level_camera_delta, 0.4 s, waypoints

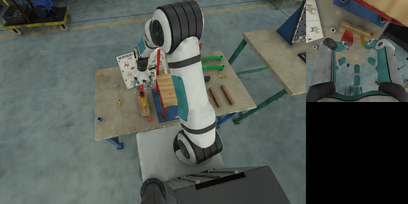R -69 743 524, -4 99 -13, -35 -13 -93, 65, tips 0 -41 146, 38 -12 146, 23 32 146, -24 33 146, -38 -12 146. Base. Head -12 62. Camera 1033, 0 88 47, 100 0 0

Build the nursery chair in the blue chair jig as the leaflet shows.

R483537531515464498504t500498500i504499500m501502500r499502500l497499500 B500500500 E501500
